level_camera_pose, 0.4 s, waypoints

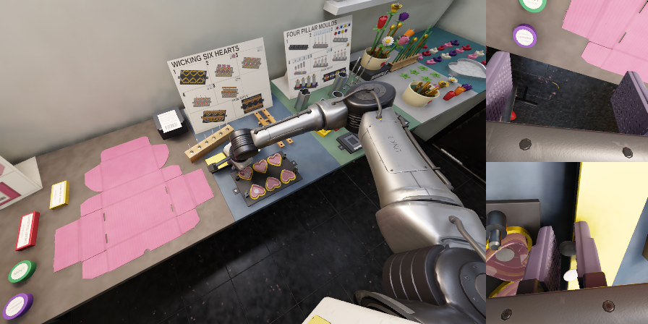R -35 578 359, -22 95 22, -67 -31 68, 17. L -603 364 49, 0 100 0, 79 0 61, 94. Camera 1407, 0 85 53, 100 0 0
R491644340478595522433469568017 L349591262500600500579500561094

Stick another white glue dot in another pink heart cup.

R492642339488599512431483570016 L349591262500600500580500561094
